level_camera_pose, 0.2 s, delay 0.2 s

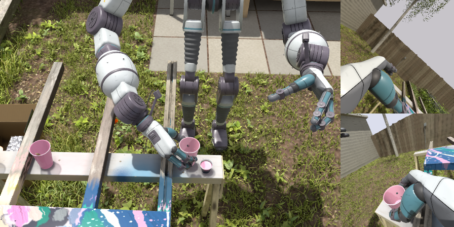R 59 997 781, 73 67 13, 17 0 -98, 50, tips 22 19 153, 30 90 154, 6 90 154. L 333 712 705, -78 17 -60, -59 13 80, 119, tips 21 13 152, 30 -130 154, 6 -130 154. Camera 1747, 0 72 70, 100 0 0
R515749445573567513517500402050t500500500i500500500m500500500 L583678426422517440441513580119t500500500i500500500m500500500

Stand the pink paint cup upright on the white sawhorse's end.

R515753445573567513517500401035t500508499i500495499m500498499 L583678427422517440441514580119
